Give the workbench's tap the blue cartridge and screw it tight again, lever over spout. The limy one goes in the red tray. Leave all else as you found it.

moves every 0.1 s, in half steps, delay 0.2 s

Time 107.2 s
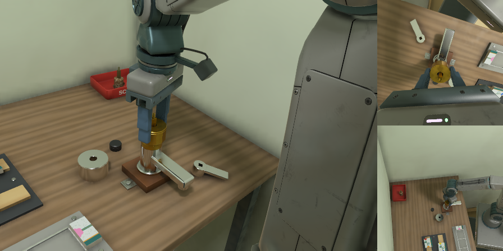C532 R495582380500600499447500415048e532491307

hold
R500500500500500500500
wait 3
R499500502502486501510
R499502502502470501509
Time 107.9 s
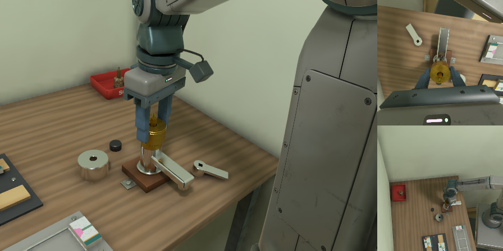C532 R495582380500600499445500417048e532491307

R499502502502438501500
R500502500501410498500
R500500500501392498500
R500500500500390500500
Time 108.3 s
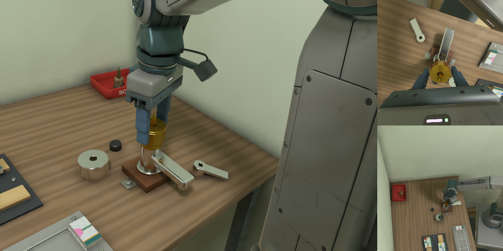C532 R495582380500600500472500404057e532491307

R500498500500390500500
R500500500501390498500
R500500500501388498500
R500500500500388500500
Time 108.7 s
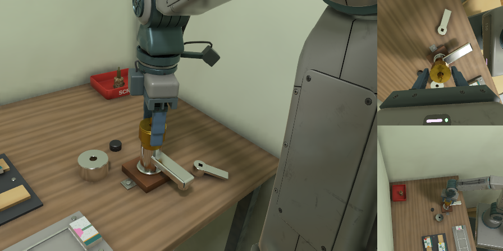C532 R495582380500600500547500411057e532491307

R500500500500388500500
R500500500501390498500
R500500500501390498500
R500500500500390500500
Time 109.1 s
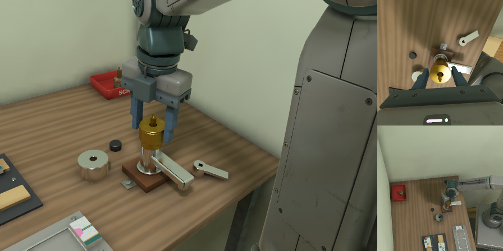C532 R495582380500600500595500470057e532491307

R500500500500388500500
R500500500501388498500
R500500500501388498500
R500498500501390498500
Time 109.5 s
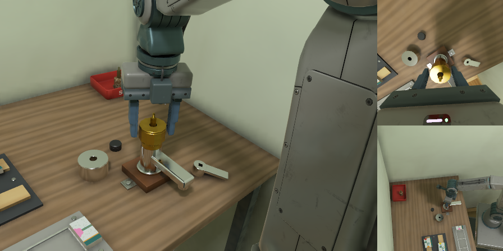C532 R495582380499600500589500546057e532491307

R502498501501390498500
R500500500501390498500
R500500500500388500500
R500500500500388500500
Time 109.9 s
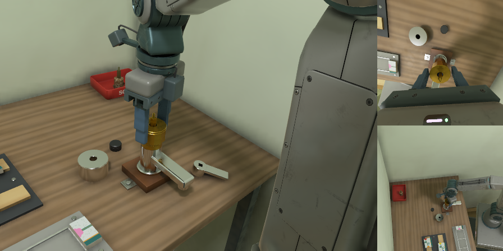C532 R495582380500600500531500595057e532491307

R502500501501390498500
R500500500501390498500
R500500500501388498500
R500500500500388500500
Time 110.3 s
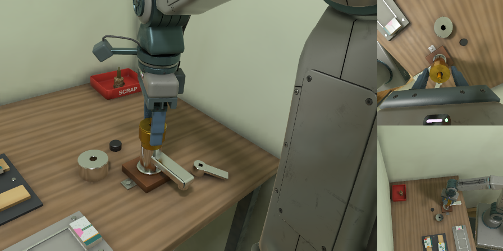C532 R495582380500600500456500590057e532491307

R500500500500390500500
R500500500501396498500
R500500500501420498500
R501500498500452500460
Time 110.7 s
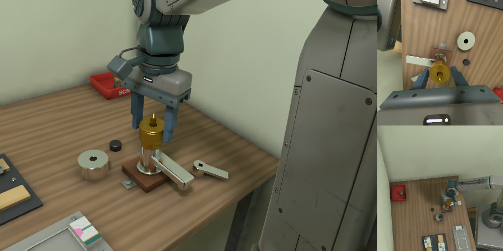C532 R495582380500600500406500533057e532491307

R500500500500484500460
R500500500500510500460
R500500500500552500490
R500500500499590502490
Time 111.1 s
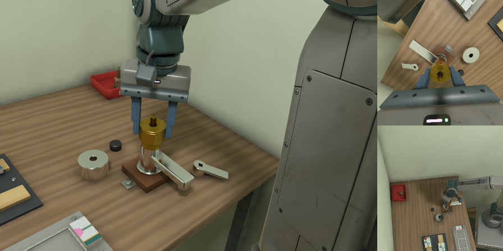C532 R495582380500600500400500505048e532491307

R500500500500610503490
R500500500499614502500
R499500502499616502500
R499500502500616503500
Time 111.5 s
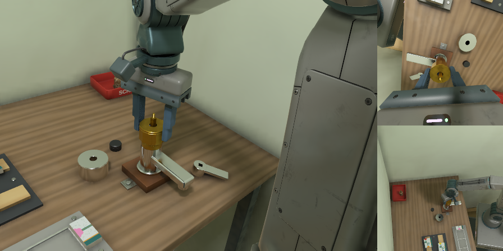C532 R495582380500600500421500561048e532491307

R499500502500614503500
R499500502500614503500
R499500502500614503500
R499500502500616503500
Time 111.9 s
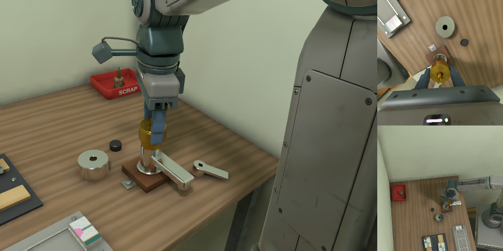C532 R495582380501600500489500599048e532491307

R499500502500616503500
R499500502500614503500
R499500502500614503500
R499500502500614503500
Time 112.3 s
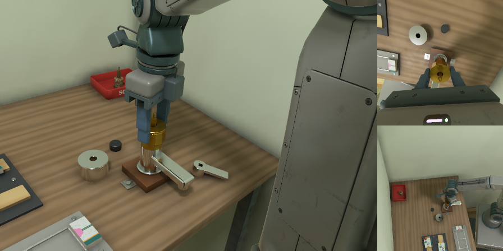C532 R495582380501600500564500576048e532491307

R499500502500614503500
R499500502500614503500
R499500502500616503500
R499500502500616503500
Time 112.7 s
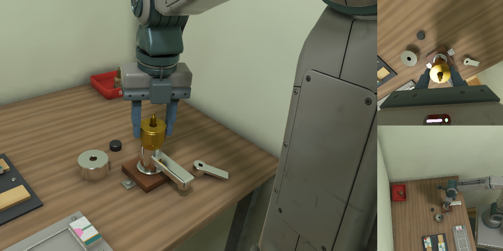C532 R495582380501600500600499507048e532491307

R499500502500616503500
R499500502500614503500
R499500502500614503500
R499500502502614501500
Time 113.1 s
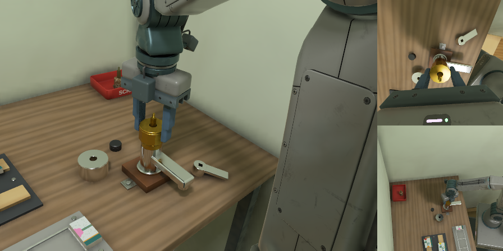C532 R495582380501600499574499433048e532491307

R499500502502614501500
R499500502502614501500
R499500502502614501500
R499500502502608501500
